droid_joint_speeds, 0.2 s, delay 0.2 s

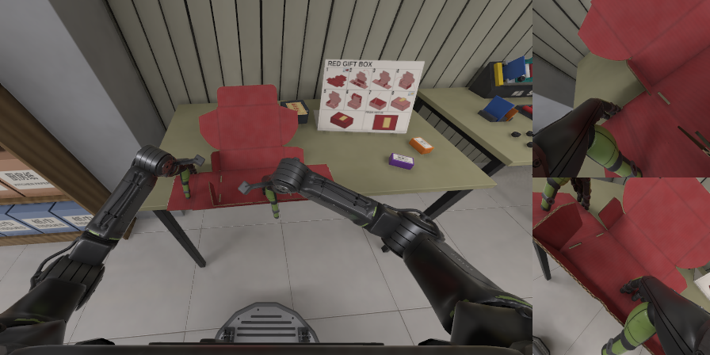R joints 50 20 -63 106 32 -89 51, 455 -13 803, -13 -3 -99, 95 28 -13, 96, tips 14 -10 123, 21 97 126, 6 105 124, -12 94 121, -27 96 107. L joints 31 35 -25 98 28 -82 31, 540 275 797, -6 -2 -100, -99 -11 6, 96, tips 15 12 123, 21 -107 124, 5 -110 124, -13 -107 122, -28 -104 102. Torso joints 366. Base. Head 0 49. Camera 98 1 1333, 66 0 -75, 0 -100 0

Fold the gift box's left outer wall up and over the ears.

[0.00, 0.00, 0.00, 0.00, 0.00, 0.00, 0.00, 0.15, 0.000, 0.000, 0.000, 0.000, 0.000, 0.000, 0.000, 0.000, 0.000, 0.000, 0.000, 0.000, 0.000, 0.000, 0.000, -0.01, 0.01, 0.00, 0.02, 0.00, -0.01, 0.00, 0.03, 0.000, 0.000, 0.000, -0.001, 0.007, 0.001, -0.004, 0.009, 0.003, 0.000, 0.000, 0.000, 0.000, 0.000, 0.000, 0.000, 0.000, 0.000, 0.00, 0.00, 0.00]
